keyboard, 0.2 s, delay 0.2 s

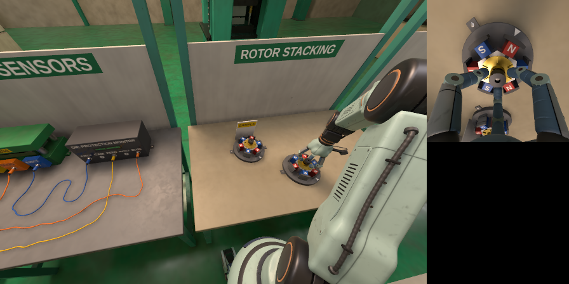R 482 610 400, 0 100 0, -79 0 -62, 38, tips 0 -27 146, 24 14 146, -23 13 147. Base. Camera 700, 0 76 65, 100 0 0

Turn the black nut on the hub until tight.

> e2 x11 thumb 0 1 0
